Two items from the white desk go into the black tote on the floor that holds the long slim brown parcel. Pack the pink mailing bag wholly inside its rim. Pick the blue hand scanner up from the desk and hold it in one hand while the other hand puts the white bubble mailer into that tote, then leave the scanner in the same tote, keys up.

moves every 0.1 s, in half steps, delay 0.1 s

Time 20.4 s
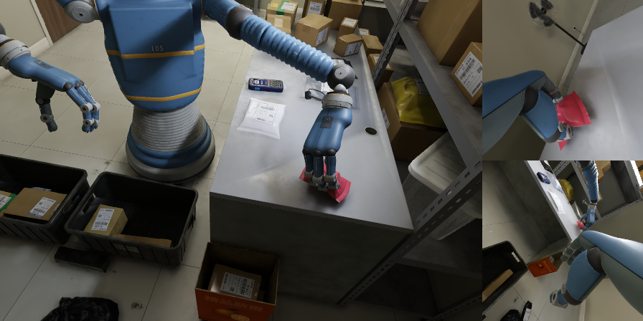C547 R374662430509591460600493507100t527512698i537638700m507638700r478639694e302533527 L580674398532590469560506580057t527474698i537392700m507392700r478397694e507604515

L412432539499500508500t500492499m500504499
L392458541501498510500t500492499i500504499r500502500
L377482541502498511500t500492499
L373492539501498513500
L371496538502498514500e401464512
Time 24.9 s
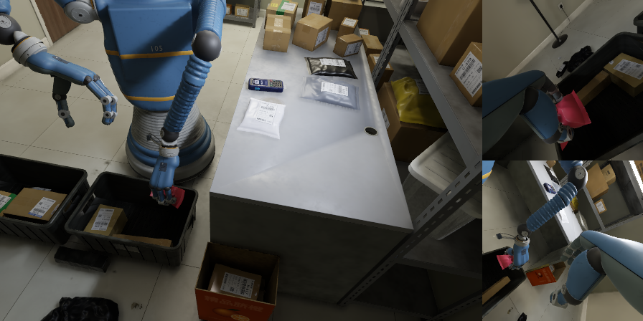C547 R388660438515591460598493520100t527512698i537638700m507638700r478639694e305533527 L430795458512599506523491597060t527478698i537391700m507392700r478399694e478626509

R616486563499470498500e546504473 L500630503e513654524
R615484565499470496500e546506473 L503630500
R616486566499470496500 L502630499
R615488565499470496500 L502630499
R616488566499472496500e553510467 L502630499
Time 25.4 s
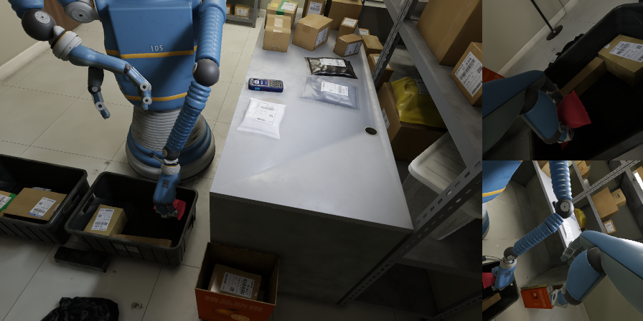C547 R414658452523590463591493541100t527512698i537638700m507638700r478639694e317530525 L430824459512599508523489597060t527478698i537391700m507392700r478399694e477656513

R612488564499472496500e556510470 L503624497
R610488566499472496500e559512470 L502618499
R610490566499470496500e559516470 L502600499
R610492569499470496500e563516469 L503584500
R611494570499472496500e567518471 L500562497
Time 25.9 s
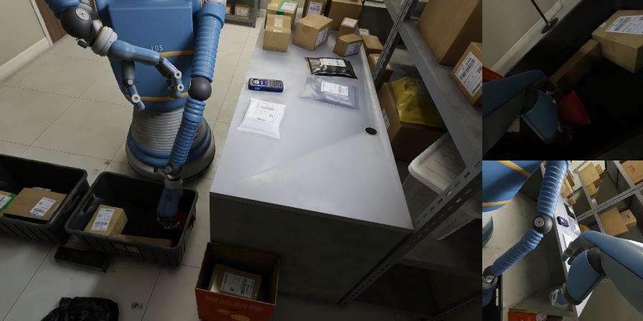C547 R439657466531589468580494559100t527512698i537638700m507638700r478639694e330530521 L430851459511599509523489597060t527478698i537391700m507392700r478399694e467685527

R611494573499472496500e569518472 L499546496
R610498574499472496500e570522474 L498526494
R608500576499472496500e571524475 L496510495
R605504581499472496500e573526477
R602508584498472494500e571526478
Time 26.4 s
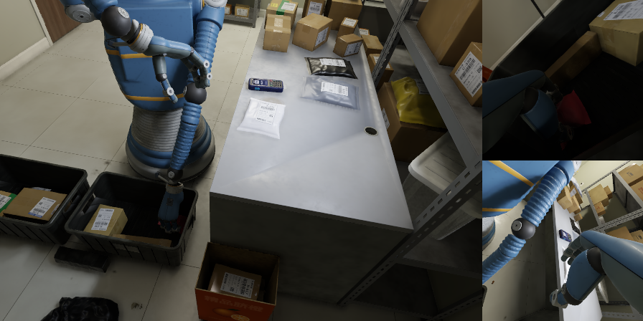C547 R463657482538589474566494575100t527512698i537638700m507638700r478639694e347532519 L430860459511599507523491597060t527478698i537391700m507392700r478399694e460701541

R598510585496474495500
R592510582499476496500
R578508568499480496500 L501492502
R558504548499484496500
R533502529
